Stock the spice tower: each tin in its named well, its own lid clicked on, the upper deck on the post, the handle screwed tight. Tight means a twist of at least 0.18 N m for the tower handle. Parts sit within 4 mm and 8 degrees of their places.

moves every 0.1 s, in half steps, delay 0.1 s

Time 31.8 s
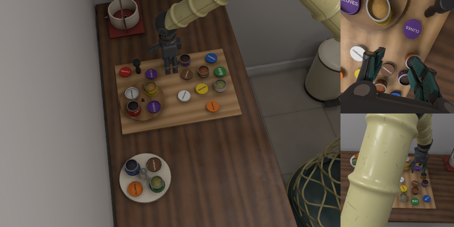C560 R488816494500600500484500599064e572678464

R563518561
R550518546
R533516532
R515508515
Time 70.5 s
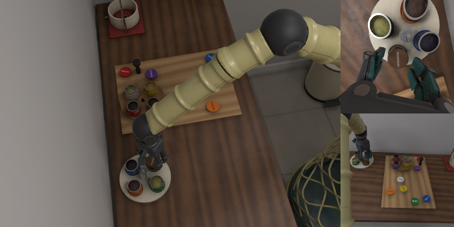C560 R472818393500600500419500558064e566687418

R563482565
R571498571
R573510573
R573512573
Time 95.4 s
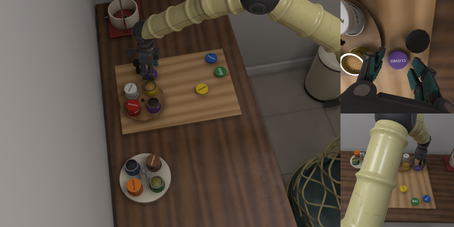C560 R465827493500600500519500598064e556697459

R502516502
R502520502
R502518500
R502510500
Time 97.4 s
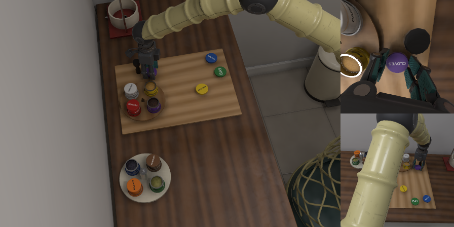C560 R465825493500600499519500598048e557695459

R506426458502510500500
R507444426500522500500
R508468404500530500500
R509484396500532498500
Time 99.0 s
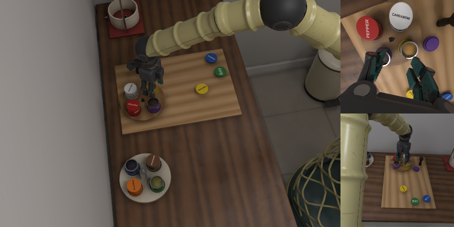C560 R470813464498600501537500593060e565684435

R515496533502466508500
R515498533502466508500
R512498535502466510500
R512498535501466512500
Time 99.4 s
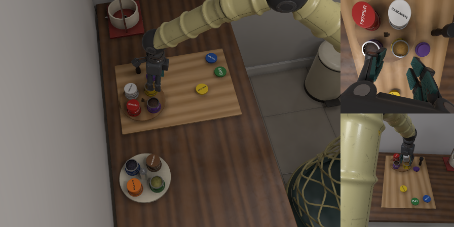C560 R473812472491600501511500599060e569679447

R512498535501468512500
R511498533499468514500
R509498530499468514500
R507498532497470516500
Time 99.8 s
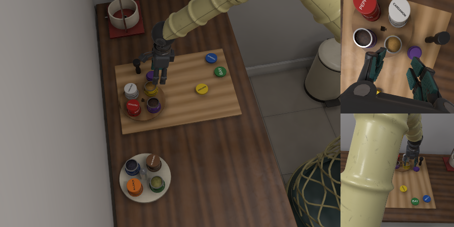C560 R475812478482598498490500599060e573676458

R505498530495470518500
R505498530495470518500
R503498532495472518500
R499498530493474520500
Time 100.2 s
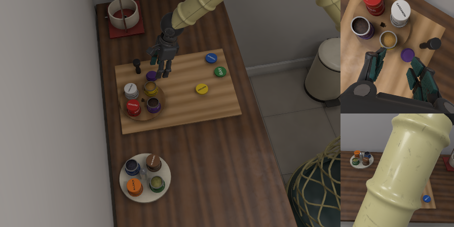C560 R476812486470595489465500594060e581675485

R499498528489474520500
R499500530489474522500
R497504530487474521500
R495512528485476521500
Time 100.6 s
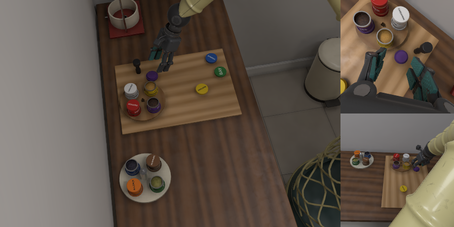C560 R475812492460589476449500586060e588681506

R493516526485478523500
R493520522483480523500e542600622
R493522514481482523500e532594596
R492522506481484521500e515572561
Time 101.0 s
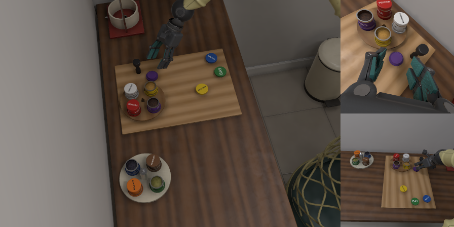C560 R473817498451576457434500575060e599704539

R492522498481484521500e502556538
R494522492479486523500e498560534
R495522488477490525500e500570538
R497516486479494521500e498570536
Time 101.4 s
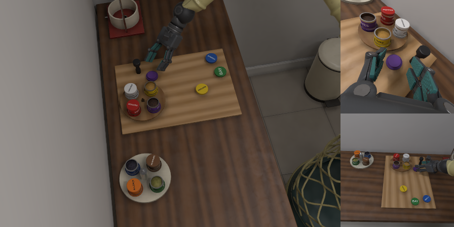C560 R471823498445559441427501568060e599716546

R499512486485496515500e499560528
Re497544518
R504500490498498504500
R504494492
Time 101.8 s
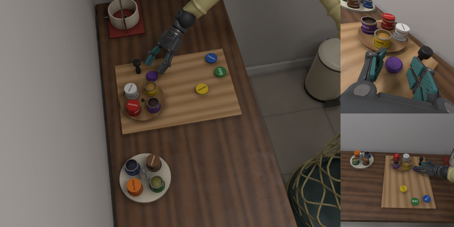C560 R470825497442550435425500567060e601722550

Re490516502
hold
hold
hold
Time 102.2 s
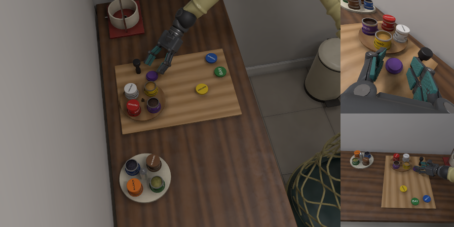C560 R471825496442550435425500567060e601720550

hold
hold
R502504498
hold
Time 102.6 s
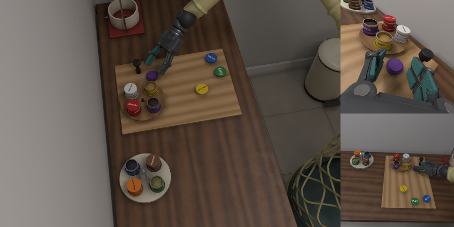C560 R471825496442550435425500567060e601721550

hold
hold
R498504500
R496506498
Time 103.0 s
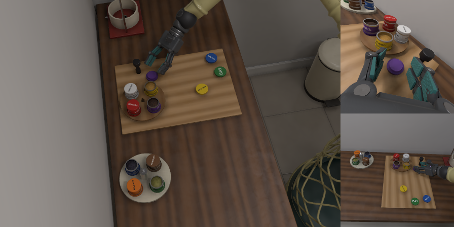C560 R471825496442550435425500567060e600721550

R494508496e482516495
R492508494e480512493
R492508492e482514495
R494508494e484514495
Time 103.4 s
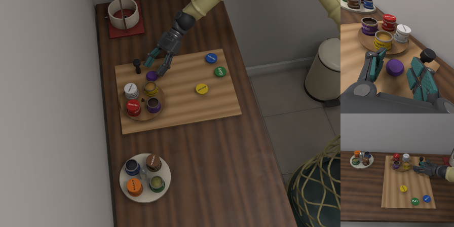C560 R469826494442550435425500566060e597722548

R496508494e486512495
R494506494e484512495
R494508494e482512493
R494508492e482512493
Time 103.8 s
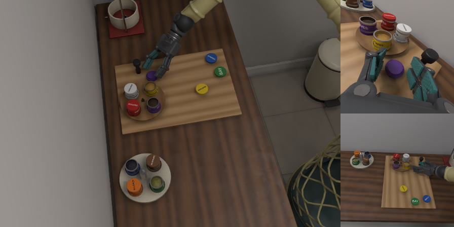C560 R468828494442550435425500567060e595722547

R494508490e482512493
R494506492e484512495
R496506492
R496504492
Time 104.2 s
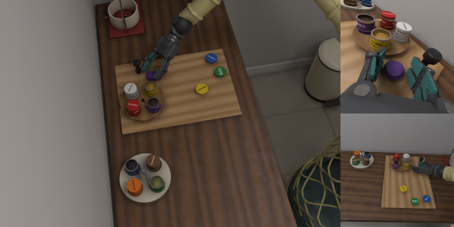C560 R466829492442550435425500567060e592723545

R498504494
hold
hold
R502500496500500500486
R504498494
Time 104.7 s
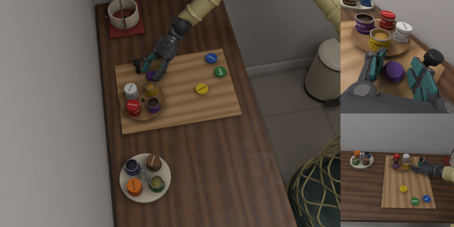C560 R466830492442550435425500567060e592723545

hold
R504498498
R508488500504500498500
R514478501508500494494
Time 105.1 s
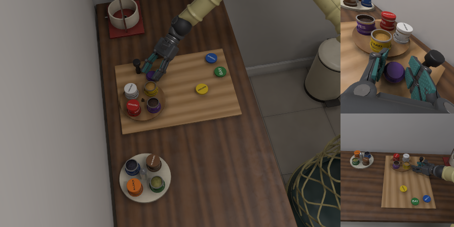C560 R467830491443550435425500567050e593721545

R522472499515500487500
R530474497521502481500
R535476490527502477500
R537480488529502475500
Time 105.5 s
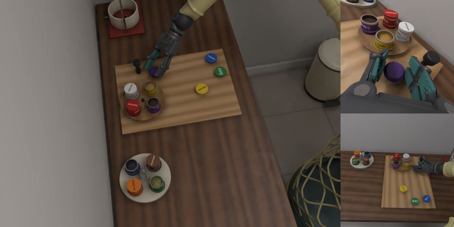C560 R471825493448563443426500567049e590700529

R535484488529502473500e446416361
R535488490529502473500
R532492491529502473500
R530494495527504473500
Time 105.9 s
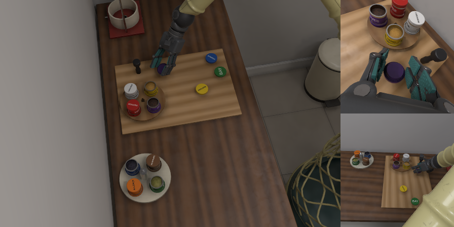C560 R479821491461582459427499569049e583680498

R526498501527506471500
R522504507525506471500
R520508511525506471500
R517512515523508471500e451518356
